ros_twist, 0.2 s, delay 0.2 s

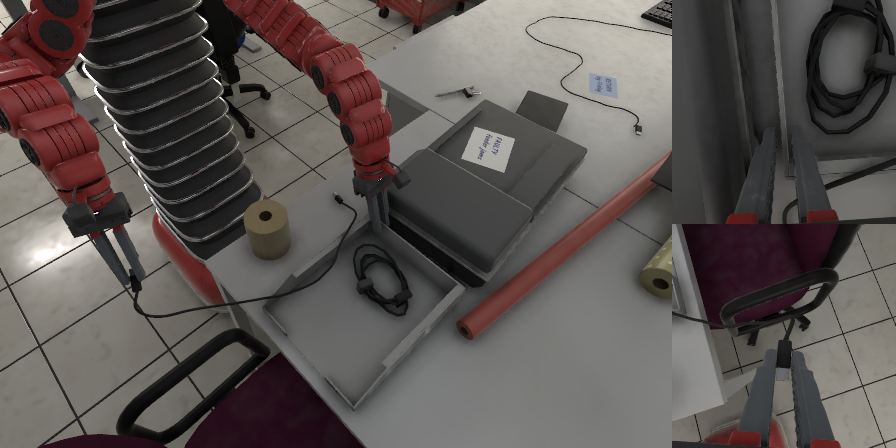R 515 -362 144, 41 -13 -90, -39 -92 -4, 14. L 691 83 55, 30 0 -95, 1 -100 0, 14. Camera 981 -352 730, -42 43 -80, 69 72 2

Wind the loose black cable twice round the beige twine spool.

right_twist: {linear: {x: 0.000, y: 0.000, z: 0.000}, angular: {x: 0.00, y: 0.00, z: 0.00}}
right_gripper: {position: 0.000}
left_twist: {linear: {x: -0.048, y: -0.012, z: 0.082}, angular: {x: 0.00, y: 0.00, z: 0.00}}
left_gripper: {position: 0.014}
